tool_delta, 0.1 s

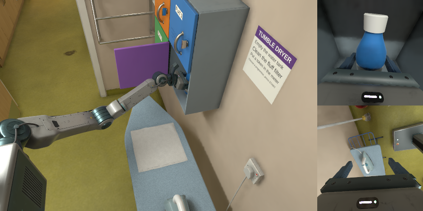R 0 766 -52, 20 95 25, -97 22 -6, 110. L 210 828 950, 94 26 24, 24 0 -97, 84. Camera 2043, 1 74 68, 100 -1 0

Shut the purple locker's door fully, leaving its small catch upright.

R500500500500500500500 L500500497500500500526
